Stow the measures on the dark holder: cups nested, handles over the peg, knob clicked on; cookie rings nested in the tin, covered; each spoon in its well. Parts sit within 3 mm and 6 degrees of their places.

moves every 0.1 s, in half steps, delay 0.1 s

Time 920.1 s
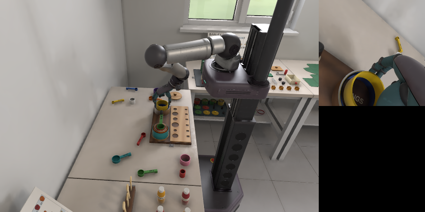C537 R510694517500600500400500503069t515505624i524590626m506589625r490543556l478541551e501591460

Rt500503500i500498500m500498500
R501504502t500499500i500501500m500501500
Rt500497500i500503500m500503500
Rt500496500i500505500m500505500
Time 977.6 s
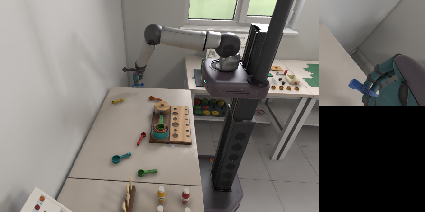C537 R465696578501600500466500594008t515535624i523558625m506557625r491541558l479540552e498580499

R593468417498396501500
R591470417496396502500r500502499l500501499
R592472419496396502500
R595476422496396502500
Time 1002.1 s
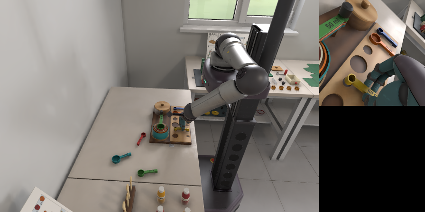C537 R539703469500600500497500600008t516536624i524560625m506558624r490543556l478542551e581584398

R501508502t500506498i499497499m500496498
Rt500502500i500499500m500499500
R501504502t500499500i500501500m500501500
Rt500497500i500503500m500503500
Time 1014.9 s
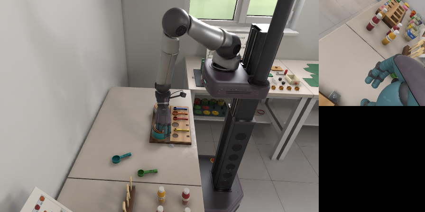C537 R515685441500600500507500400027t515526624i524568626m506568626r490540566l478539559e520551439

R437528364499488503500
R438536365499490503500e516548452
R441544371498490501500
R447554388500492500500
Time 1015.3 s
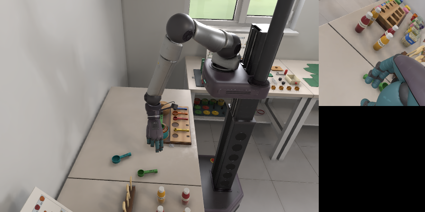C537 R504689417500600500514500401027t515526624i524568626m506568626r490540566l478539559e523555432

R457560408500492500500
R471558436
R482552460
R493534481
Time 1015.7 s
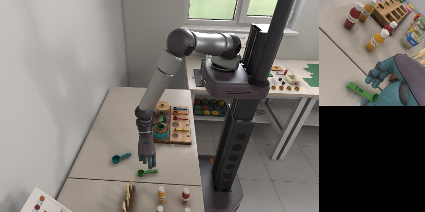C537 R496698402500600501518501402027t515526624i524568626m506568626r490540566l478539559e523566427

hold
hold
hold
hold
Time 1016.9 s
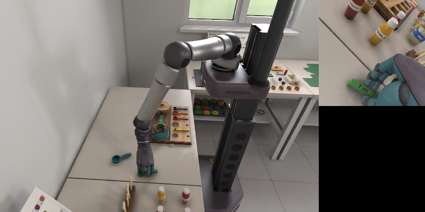C537 R495708399500600500518500402016t515531624i524562626m506562625r490540566l478539559e521576427

hold
Rt500506500i500494500m500496501
Rt500505500i500495500
Rt500505500i500495500m500495500
Rt500502499i500498499m500499499
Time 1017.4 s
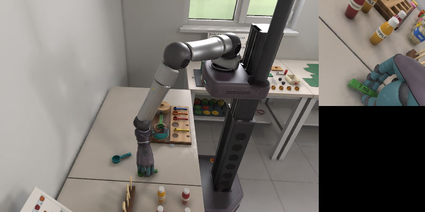C537 R495709399500600500518500402011t515534625i524559626m506560626r490540566l478539559e521576427

Rt501507497i499496498m500498498r500500498l501500499
Rt501511496i499494498m500496498r500500497l501500497
R503496501t501512496
R504480505t501510497i499494498r500500497
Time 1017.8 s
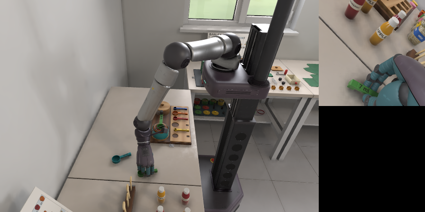C537 R495709399500600500518500402008t515535624i524558625m506559625r490540565l479540558e521576427

R509460509m499495498r500500497l500500498
R519438524498502501500r500500497l500500498
R533424544500504500500t502510497r500500497l500501498
R551418568500508500500
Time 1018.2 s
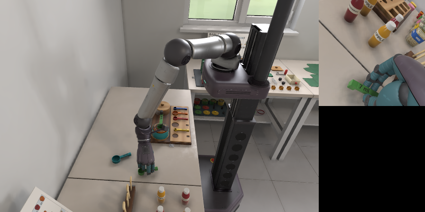C537 R496704400500600499518499402008t515535624i524557625m506559625r490540561l479540555e522572427

R566422590500510500500r500501497l500501498e515408522
R579432606500512500500
R585442614500512500500
R589454617502512499500m500496498r499501498l500501498
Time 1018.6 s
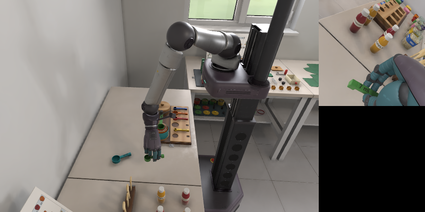C537 R504693411499600499513499401008t515535624i524557625m506559625r490541558l478541553e524558430

R592462620502512499500
R593472621502514499500e489480528
R594478623500514500500r500502499e480496528
R592486624500514500500e468516531
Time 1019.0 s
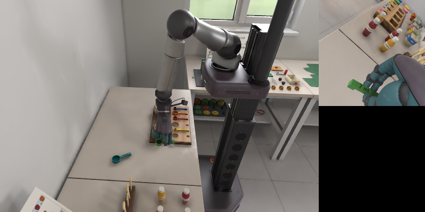C537 R517686429499600499507500400008t515535624i524557625m506559625r490542556l478542551e523551435

R591494622499514498500e455534535
R586520616501512497500e443574534
R577548603502512499500
R560574577
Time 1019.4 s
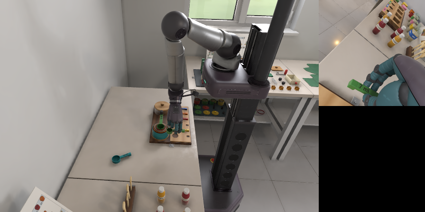C537 R531685448499600499499499400008t515535624i524557625m506559625r490543556l478542551e517555440

R541586551500506500500
R523582529
R512566514
R505542506
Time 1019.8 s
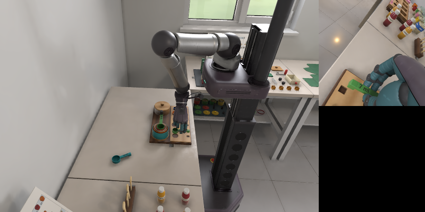C537 R538697457500600500495500400008t515535624i524557625m506559625r490543556l478542551e509574444

R504522503
hold
hold
hold
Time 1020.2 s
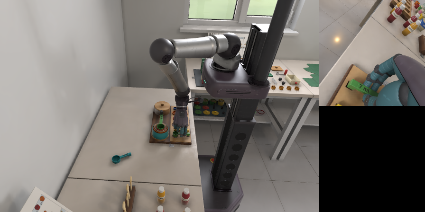C537 R539702458500600500495500400008t515535624i524557625m506559625r490543556l478542551e507580445

hold
R503500501500506500500
R503502501500512500500
R503504501500514500500
R501504502
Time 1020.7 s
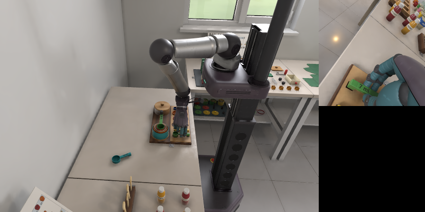C537 R539703458500600500492500400008t515535624i524557625m506559625r490543556l478542551e507580446

R501506502
R501506502t501508498i499495499m500497499
R503506501t500503500i500498500m500499500
Rt500499500i500501500m500501500
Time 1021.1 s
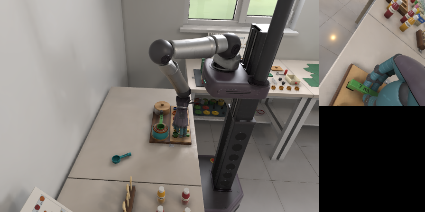C537 R539704458500600500489500401008t515535624i524558626m506559625r490543556l478542551e506581447

Rt500497500i500503500m500503500
Rt500495499i500505499m500505499
Rt500493500i500509500m500507500r500498504l500498504
Rt500495500i500507500m500505500r500499504l500499503
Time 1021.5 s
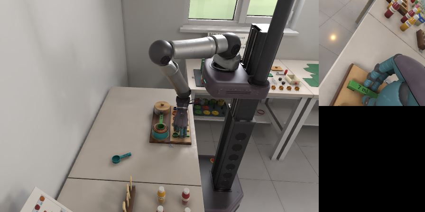C537 R539704458500600500489500401016t515531624i524561625m506563625r490543556l478542551e506582447

Rr500498507l501498506
Rr500499504l501500503
Rr500500503l500500503
Rr500500502l500500502
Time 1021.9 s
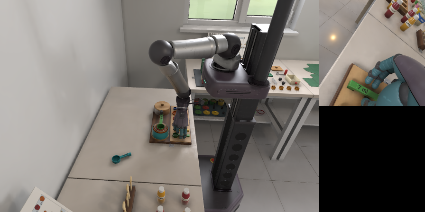C537 R539704458500600500489500401025t515527624i524567626m506567625r490541563l478540557e506582447

Rr500500502
Rr500500502
Rr500500502l500500501
hold
R501496502t500498500i500502500m500502500r500499501
R500482500l501499501
R497462499500498500500e510460488
R486438494500496500500
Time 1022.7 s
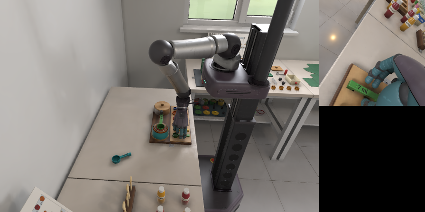C537 R539704458500600500489500401028t514526624i524569626m506568625r490540566l478539559e506581447

R470420488500492500500t501500500i500499500
R443414475500488500500t501505499i499497499m500498499r500500499l500500499
R420416464500482500500t501500500i500499500m500501500l500501500
R397432453500476500500t500503500i500498500m500499500l500500499e553386481
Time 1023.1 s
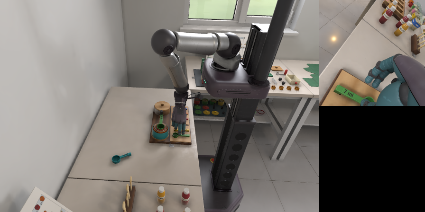C537 R535694456500600500492500400027t515526624i524568625m506568625r490540566l479539560e510568445

R382452446500472500500t500506499i500497500m500497500r500500498l500501498e547418482
R374472444501470502500t501510498i499495499m500495499r500500497l501500497e535454481
R369488442501470502500t500497501i500501500m500500501r500500501l500500501e519486484
R368498440501470502500m500502501e509504482
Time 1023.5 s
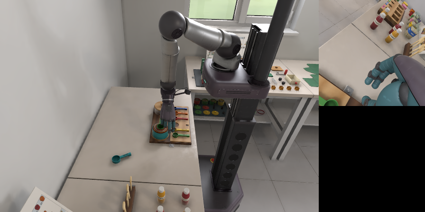C537 R518685448500600499505499400017t516533623i524564625m506565624r490540564l479540557e517553442

R368506440500472500500r500500502l500500502e498526483
R370512439500472500500
R371516441500472500500
R371522441499470503500
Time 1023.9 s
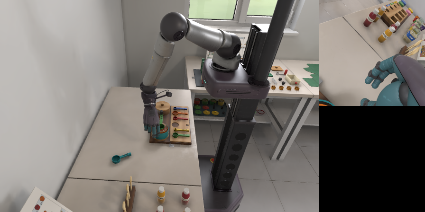C537 R498686439500600500521500402026t515527625i524567625m506567625r490540566l479539559e517555440

R372528443501470502500
R376536443499472503500
R381544445500474500500
R398552450498476501500
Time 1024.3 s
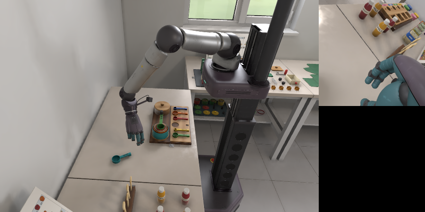C537 R478690430500600500536500407026t515526625i524567625m506567625r490540566l479539559e514567439

R416558461498480501500
R442556473499486503500
R465548484
R483532493
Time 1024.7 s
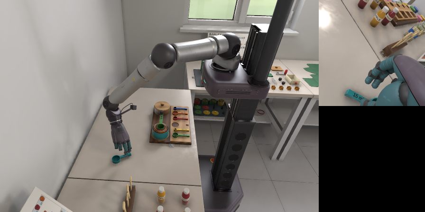C537 R464698423501600500546500411026t515526625i524567625m506567625r490540566l479539559e509584442

hold
hold
hold
hold
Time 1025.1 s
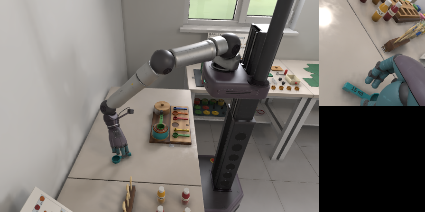C537 R461702422500600500547500412026t515526625i524567625m506567625r490540566l479539559e508590443

R504508503
R504516503t500505500i500496500m500495500
R504528503499498498500t500506499i500498500m500498499
R504532503t500504500i500496500m500496500
R504528503t500504499i500499500m500498500
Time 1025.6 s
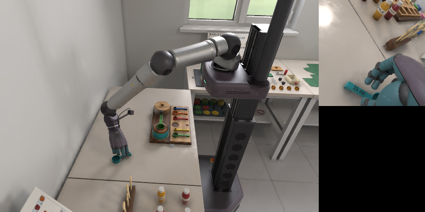C537 R461704422500600500547500412020t515530625i524565625m506564625r490540566l479539559e508592443

R501520502t500499500i499500500m500501500
Rt500499500i500499500m500499500
R501504502i500499500
Rm500499500
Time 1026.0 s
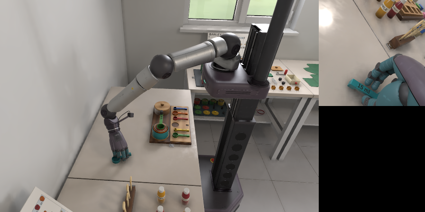C537 R461708422501600500548499412018t515531624i523564625m506564625r490540566l479539559e508596445

Rt500504500i500495500m500495500
hold
Rt500504500i500495500m500495500
Ri500496500m500496500
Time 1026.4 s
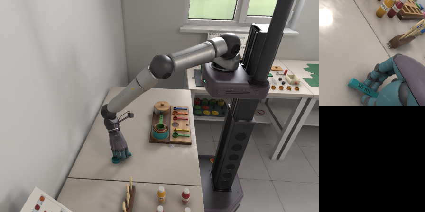C537 R461709422500600500548499412011t515533624i524559625m506559625r490540566l479539559e508596445

Rt500504499i500498499m500498499
Rt501508497i499497498m500497498r500501498l500500498
R504496503t501512496i499496498m500496497r500500497
R506480504r500500497l501500497
R511458508500502500500i499495499m500495498r500500497
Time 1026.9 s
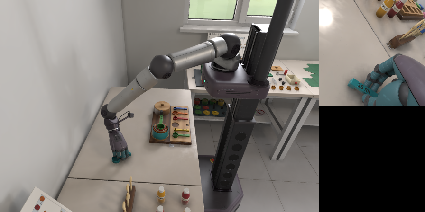C537 R461709422500600500548499412008t515535624i524558625m506558625r490540564l479539558e508596445

R525434519500506500500i499494498r500500497l501501498
R545418533500510500500r500500497l500500498
R569412551500514500500
R591414567500518500500r500500497l500500498
